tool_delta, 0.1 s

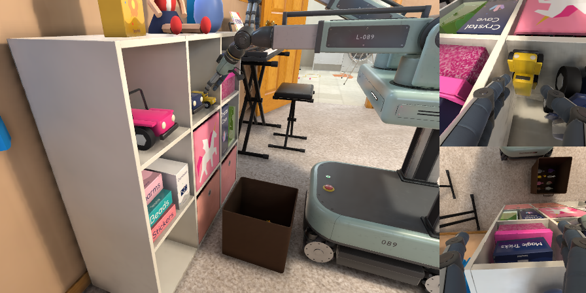R 149 1 1206, 0 100 0, -35 0 -94, 126, tips 0 -75 146, 12 74 147, -12 74 147. L -29 223 1027, -47 77 44, -48 19 -86, 44, tips 0 50 145, 12 -12 156, -12 -12 156. Camera 897, 0 44 90, 100 0 0

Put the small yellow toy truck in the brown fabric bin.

L482500523501500500499t500500500i500500500m500500500
